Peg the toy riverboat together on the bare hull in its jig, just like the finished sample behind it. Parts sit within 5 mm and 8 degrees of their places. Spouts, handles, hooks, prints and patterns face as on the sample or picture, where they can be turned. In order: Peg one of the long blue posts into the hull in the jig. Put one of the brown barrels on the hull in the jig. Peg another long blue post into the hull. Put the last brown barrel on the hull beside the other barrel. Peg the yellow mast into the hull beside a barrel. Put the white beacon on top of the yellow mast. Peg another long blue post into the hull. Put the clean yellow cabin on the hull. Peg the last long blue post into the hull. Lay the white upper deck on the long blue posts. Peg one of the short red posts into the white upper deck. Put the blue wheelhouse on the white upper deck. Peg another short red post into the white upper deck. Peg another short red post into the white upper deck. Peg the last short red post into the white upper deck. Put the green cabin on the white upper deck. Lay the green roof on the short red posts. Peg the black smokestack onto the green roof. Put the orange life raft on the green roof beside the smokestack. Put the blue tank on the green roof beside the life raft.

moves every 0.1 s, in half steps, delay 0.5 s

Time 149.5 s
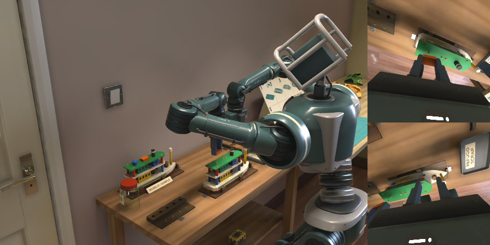C521 R550666630497600503574500567038e616598670 L531664593501600499561500579031e495600530

R522524605504512503500e543516514 L500500500
R521526604504514503500e537514510
R522526604505514502500
R523528603504512500500
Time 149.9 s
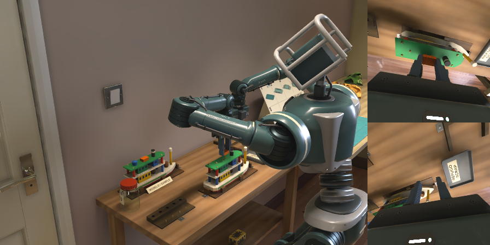C521 R555670653496600505581500559038e628602676 L537670598502600500568499573031e496602536

R522528604503512501500
R522528604504512503500
R522528604505512502500
R522530604505514502500
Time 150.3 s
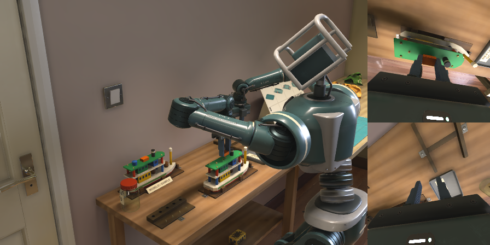C521 R560676677495600508586501551038e637607679 L537670598502600500568499574031e496602536

R521532602504514503500
R520534600503512501500
R519536589503510501500
R514536576505510502500
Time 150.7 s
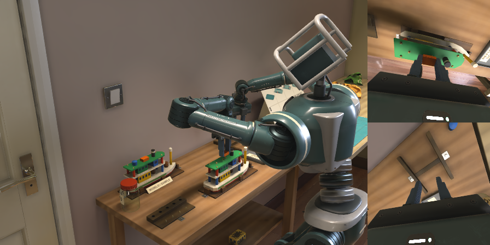C521 R565682700495599511591500543038e640612680 L537670598502600500568499574031e496602536

R509532549
R503526523
R499514507
hold
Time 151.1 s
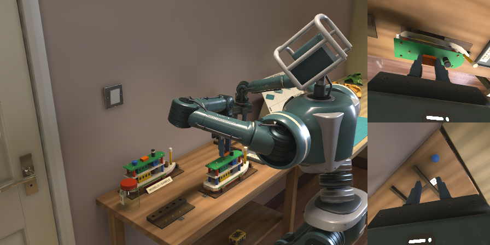C521 R570690722495599513594500533038e636619681 L537670598502600500568499574031e496602536

hold
hold
R498500501500502500500
hold
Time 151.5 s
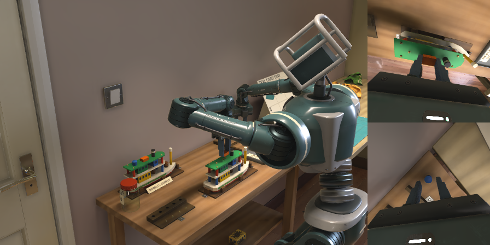C521 R572696731495599515595500530038e633623680 L537670598502600500568499574031e496602536

R499500498
hold
R500500500 L500502500
R500506500 L500508500502500504500
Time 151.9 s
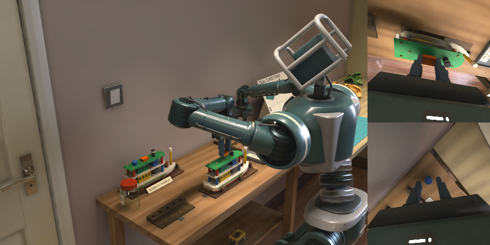C521 R571696731495599515595500530038e633623680 L537670598502600500568499574031e496602536

R497514499 L500516500503502505500
R497522499 L500520500
R497530499e487506497 L502522499
R500526500e490506498 L500522500
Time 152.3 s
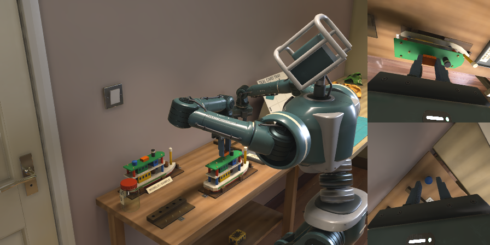C521 R571696731495599515596500529038e633623680 L537670598502600500568499574031e496602536

R500516500 L500520500
L500516500
R498502501
R498502501500500500462
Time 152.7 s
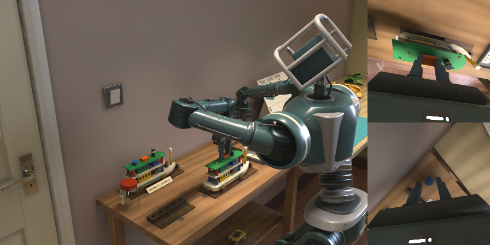C521 R571700731495599515596500529038e631625680 L537674598500600501568500573031e496603537

hold
hold
hold
hold
